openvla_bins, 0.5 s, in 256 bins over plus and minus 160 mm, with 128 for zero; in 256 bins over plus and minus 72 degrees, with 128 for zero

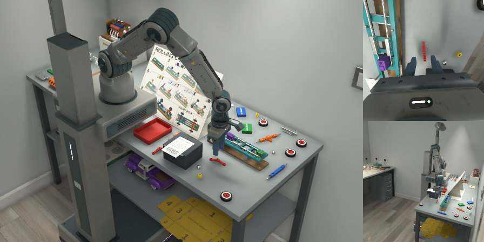R 147 112 1717, 1 83 56, -53 48 -70, 38. Base. Camera 1134, 0 -82 -57

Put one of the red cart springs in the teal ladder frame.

128 132 131 128 128 128 89 128 128 128
